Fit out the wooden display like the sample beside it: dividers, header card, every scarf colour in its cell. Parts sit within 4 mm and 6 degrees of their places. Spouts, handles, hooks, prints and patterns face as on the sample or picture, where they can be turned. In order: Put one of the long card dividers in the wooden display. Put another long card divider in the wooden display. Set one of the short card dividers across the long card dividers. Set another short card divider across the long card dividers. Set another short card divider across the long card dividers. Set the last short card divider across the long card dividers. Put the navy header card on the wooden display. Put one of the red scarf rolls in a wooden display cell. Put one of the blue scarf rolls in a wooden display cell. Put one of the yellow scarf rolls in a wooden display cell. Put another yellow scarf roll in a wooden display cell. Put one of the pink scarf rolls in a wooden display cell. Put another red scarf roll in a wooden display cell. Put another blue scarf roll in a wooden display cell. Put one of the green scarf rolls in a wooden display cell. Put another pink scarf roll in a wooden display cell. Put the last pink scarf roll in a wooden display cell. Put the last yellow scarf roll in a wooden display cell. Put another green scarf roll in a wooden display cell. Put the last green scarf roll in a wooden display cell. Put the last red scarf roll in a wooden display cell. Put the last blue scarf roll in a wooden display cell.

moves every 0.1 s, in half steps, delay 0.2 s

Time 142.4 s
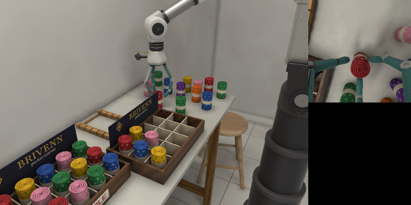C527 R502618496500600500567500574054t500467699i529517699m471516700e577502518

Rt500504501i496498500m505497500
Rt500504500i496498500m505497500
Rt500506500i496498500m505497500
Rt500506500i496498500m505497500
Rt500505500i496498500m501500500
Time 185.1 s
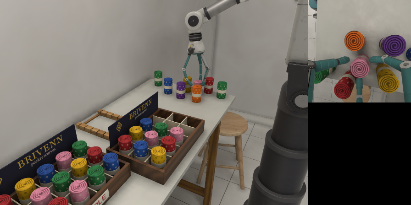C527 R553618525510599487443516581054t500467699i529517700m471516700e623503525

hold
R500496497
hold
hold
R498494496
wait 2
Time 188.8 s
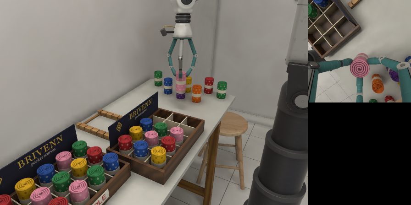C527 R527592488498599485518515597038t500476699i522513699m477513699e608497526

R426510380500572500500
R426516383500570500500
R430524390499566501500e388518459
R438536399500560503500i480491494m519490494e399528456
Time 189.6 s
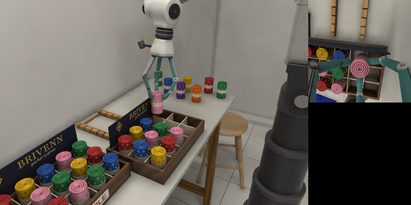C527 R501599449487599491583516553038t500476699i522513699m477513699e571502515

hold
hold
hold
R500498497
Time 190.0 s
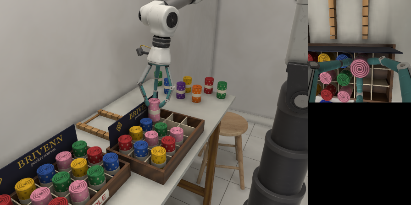C527 R499603446487599492587515547038t500476699i522513699m477513699e567505513

hold
hold
R500500497
hold
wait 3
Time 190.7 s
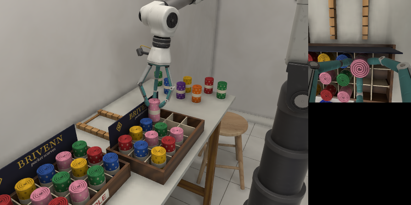C527 R499603446487599492587516547038t500476699i522513699m477513699e567505513

R503512497503504500500m520491494
R504526496503506500500
R504552496503506500500
R501564496503504500500
R501564496
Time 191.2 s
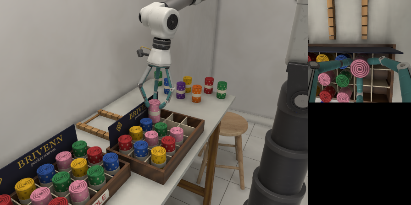C527 R499605446487599493587515546038t500476699i522513699m478514699e567506512

R501548496
R503528497
hold
R501502499
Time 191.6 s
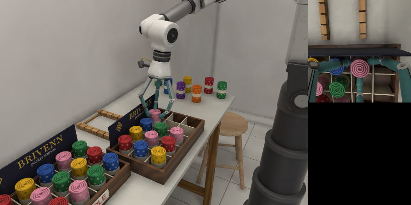C527 R499615446487599494588514545038t500476699i522514699m478514699e566512510

hold
hold
Rt500506499i490496497m510495497
Rt500501500i500500501m500500501
Rt500499500i501500500m499501500
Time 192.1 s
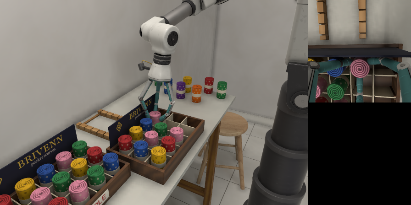C527 R499617446486599494588515545039t500475699i523514699m477514699e566513510

Rt500499500i501501500m499501500
Rt500498500i501501500m499501500
Rt500498500i502502500m498501500
Rt500494500i505503500m496502500
Ri504502500
hold
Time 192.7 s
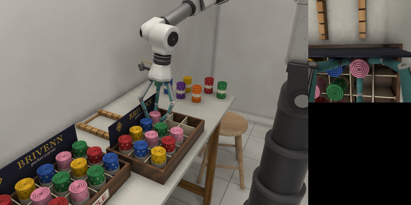C527 R500617446487599494588515545045t500472699i525515700m475515700e566513510

hold
R500490497
R500478497
R507456507
R522436526501502499500
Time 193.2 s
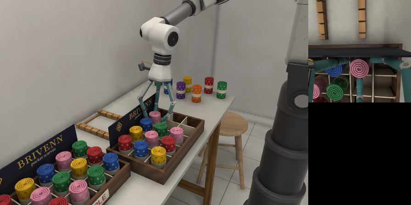C527 R500617446487599494588515545053t500467699i529517700m472517700e566513510

R542432555e560448541
R563448582501502496500e590456550
R573468603501500496500e608462551
R578486616503500494500
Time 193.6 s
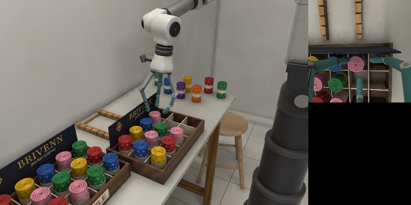C527 R501610449487599495588514544053t500467699i529517700m472517700e570507514

R571494623503500494500
R566496626503500494500
R559498631504500493500
R555498632504500493500
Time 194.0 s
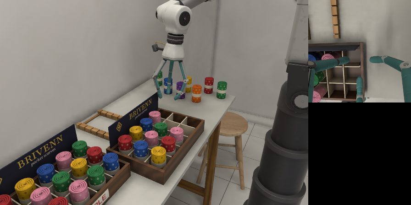C527 R515605469489599496589512544053t500467699i529517700m472517700e589502522

R551498634504502493500
R549498633503502494500e581486507
R549500632503502494500e575486504
R548500631503500494500e564488502
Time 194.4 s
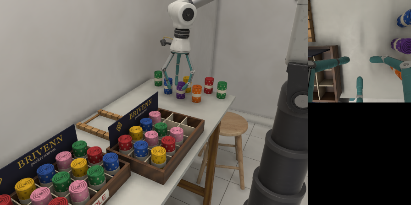C527 R524605491493600497589508544053t500467699i529517700m472517700e605500525

R546502630503500494500e555496499
R546504627503500494500e545500498
R546508621e537498499
R543512616504500496500e527504498
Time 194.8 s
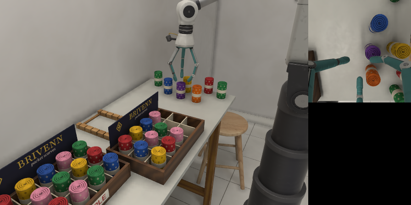C527 R532605513496600498590504544053t500467699i529517700m472517700e616498526

R536516596e518506498
R525518567503500497500
R516518539
hold
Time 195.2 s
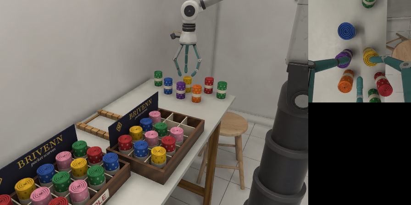C527 R540608533499600499590502544053t500467699i529517700m472517700e622498525

hold
hold
hold
R500504497
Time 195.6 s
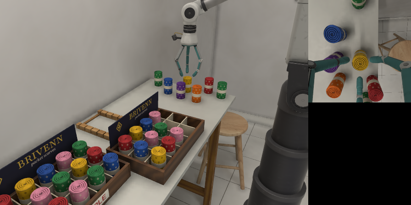C527 R542610539499600500590501544053t500467699i529517700m472517700e622499525

R500514497501500499500
R500528497
R498538496
R498536496
R500528497
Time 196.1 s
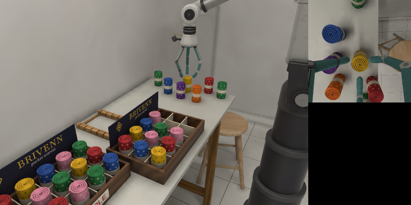C527 R542612539500600500590500544053t500467699i529517700m472517700e621500525

R503516497
hold
hold
hold
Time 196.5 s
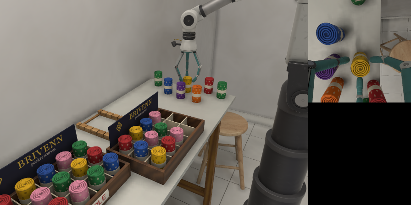C527 R541618539500600500590500544053t500467699i529517700m472517700e619502525

Rt500502501i497498500m503498500
Rt500504501i495497500m505497500
Rt500505500
Rt500506500i495497500m505497500
Rt500506500i495497500m505497500
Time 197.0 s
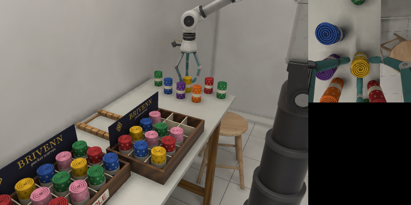C527 R541618539500600500590500544048t500469700i526515700m474515700e619502525

Rt500506500i499499500m501500500
Rt500504498i494496498m506497498
Rt500509497i487492496m513492496
Rt500513495i480488493m519488493
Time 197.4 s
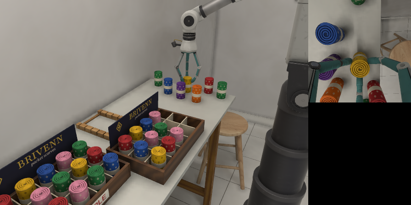C527 R541618539500600500590500544041t500475700i524514700m477514700e619502525

Ri480489493
R500494497
R500484497t500513497m519490494
R500470497i481490494
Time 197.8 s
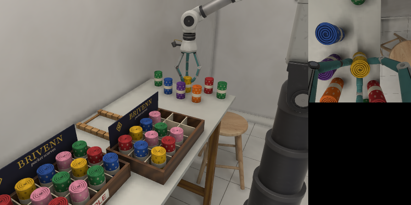C527 R541618539500600500590500544038t500476699i523513700m478513699e619502525

R501440496
R500414492
R495392473
R487390450500502500500
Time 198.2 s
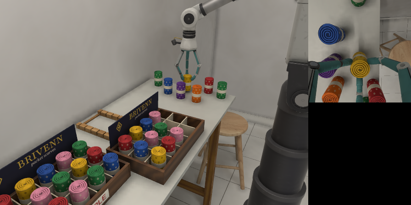C527 R541615539500600500590500544038t500476699i522513700m478513699e620501525

R478412417e504472501
R470442391e483478504
R464470374499502499500
R462488367499504499500
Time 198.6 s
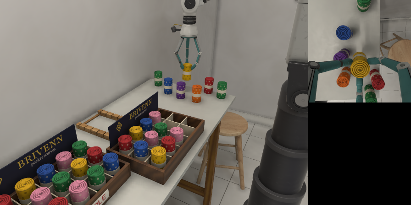C527 R540600534499600500590500543038t500476699i522513700m478513699e624495525

R464494366
R463498363500504500500
R462498364500504500500
R461498363
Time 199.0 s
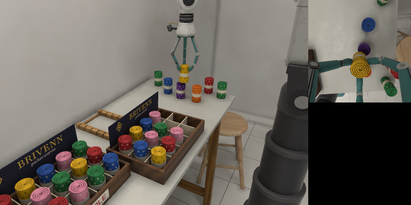C527 R534595515500600500591500542038t500476699i522513700m478513699e617494526

R462498364
R463498366499502499500e410508488
R463500366499504499500m520491494e406508484
R462500367e400504479
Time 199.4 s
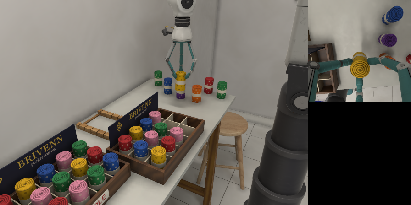C527 R527595490500600501592500540038t500476699i522513700m478513699e603495525

R464504368499504501500
R465506370
R467510374
R467514377500502500500t500512497i480491494
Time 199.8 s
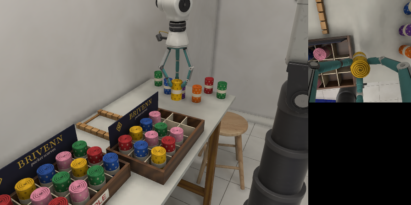C527 R521595471501600500592499538038t500476699i523513700m478513699e585496522

R469524387500504500500
R472530398
R481534426
R488530454
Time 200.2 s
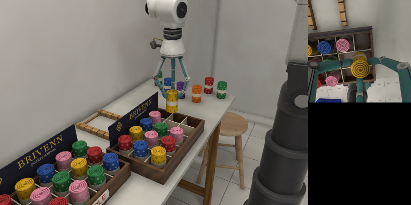C527 R515598448500600500593500537038t500476699i522513700m478513699e568501514

R496520480
hold
hold
hold
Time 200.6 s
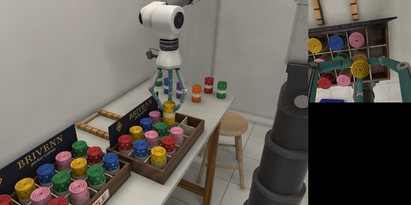C527 R512603438500600500593500536038t500476699i522513700m478513699e560505508

hold
R501506496
R501516496501500499500
R501534496503500497500
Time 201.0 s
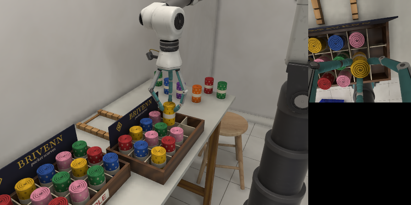C527 R512603438500600500593500536038t500476699i522513700m478513699e560505508

R501548496e488520486
R501556496503500497500
R500554497
R500544497
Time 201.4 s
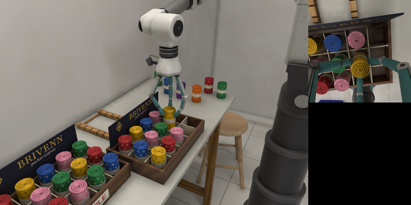C527 R512608438501600501593498536038t500476699i522513700m478513699e559508507

R500532497
R500516497
hold
hold
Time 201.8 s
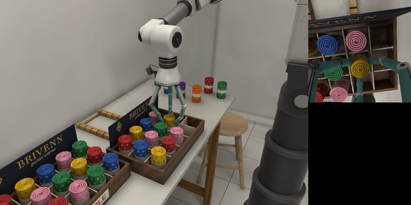C527 R512617438502600501593498536038t500476699i522513700m478513699e558512505

Rt500509498i484494495m515493495
Rt500503500i495498499m505498499
Rt500499500i501500500m499500500
Rt500499500i501500500m499500500
Rt500498500i501501500m499501500
R501500499t500498500i501501500m498501500
Rt500494500i505503500m495503500
Ri504502500
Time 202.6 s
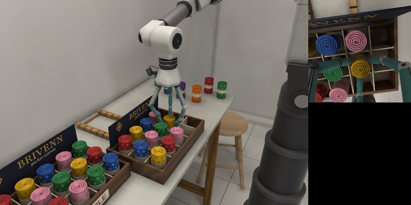C527 R512617438502600501593498536043t500473699i525515700m476514700e558512505

Rt500496500
hold
R500496497
R500486497
R501472499
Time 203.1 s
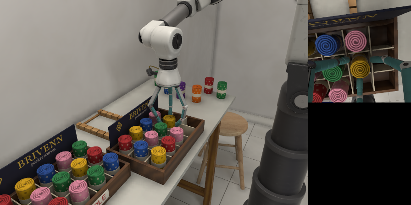C527 R512617438502600501593498536054t500467699i529517700m471517700e558512505

R510448507
R522434520
R544442549500498500500
R568464577500496500500
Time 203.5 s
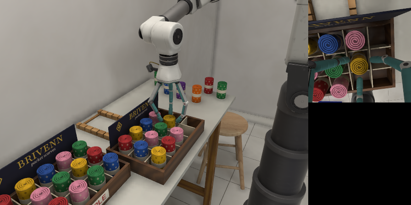C527 R513613439502600501593498536054t500467699i529517700m471517700e558510506

R585486597500494500500
R592496604500494500500e636474565
R592498604500494500500e642472558
R590498603500494500500e646472548
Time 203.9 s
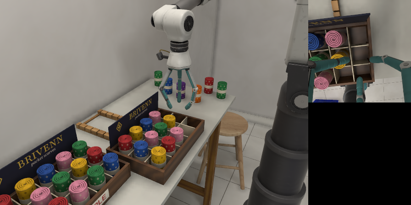C527 R522607449502600501593498537054t500467699i529517700m471517700e571505515

R590498603500494500500e653476538
R590498603500494500500e655478526
R590496603e655478515
R590498603500494500500e654480504
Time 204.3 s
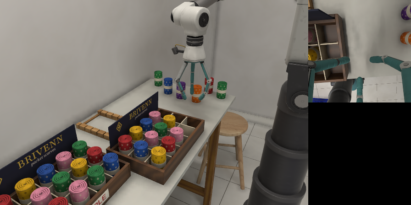C527 R537607467501600501591499541054t500467699i529517700m471517700e595500524

R589498601
R589498601501494501500
R587500600501494501500
R587500600
